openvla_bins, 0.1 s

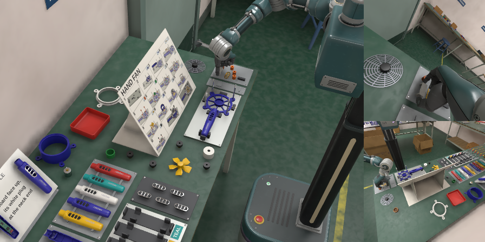R 170 -232 1886, -6 69 72, 39 -65 65, 26, tips 15 19 124, 15 75 125, 6 44 74, -10 40 66, -22 39 60. Base. Camera 1963, 5 -69 -72

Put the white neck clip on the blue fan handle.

128 128 128 128 128 128 57 128 132 128 128 125 128 128 128 128 128 128 128 128 128 128 128 128 128
